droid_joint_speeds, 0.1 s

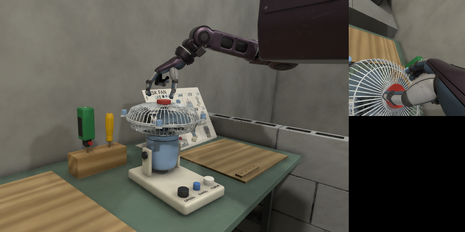R joints 63 35 -69 107 64 -61 7, 490 1 287, 5 3 -100, 51 86 5, 55, tips 36 18 105, 21 87 103, 5 83 107, -8 33 63, -18 32 53. Torso joints 784. Base. Camera -127 381 363, 81 -55 -20, -56 -83 4

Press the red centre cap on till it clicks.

[0.00, 0.00, 0.00, 0.00, 0.00, 0.00, 0.00, 0.60, -0.076, 0.182, -0.129, -0.004, 0.022, -0.023, 0.000, 0.080, -0.068, -0.010, 0.353, -0.100, -0.092, 0.354, 0.016, 0.000, 0.000, 0.000, 0.00]
